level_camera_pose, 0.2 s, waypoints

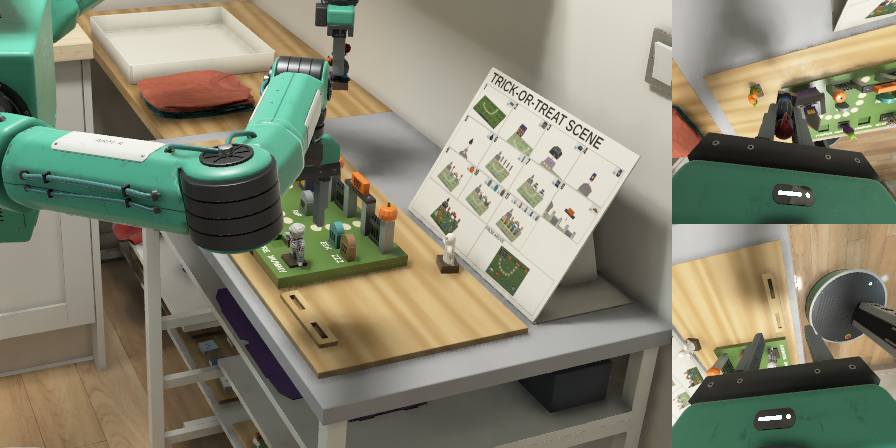R -22 727 1438, 0 100 0, -91 0 -41, 60. L 37 672 1964, 1 100 0, 1 0 -100, 21. Base. Camera 1709, 2 45 89, 100 -5 0
R495682609500600500409500459060 L509668741501600500501500400021 B500500500

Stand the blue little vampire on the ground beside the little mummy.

L506663730500600500483500401000
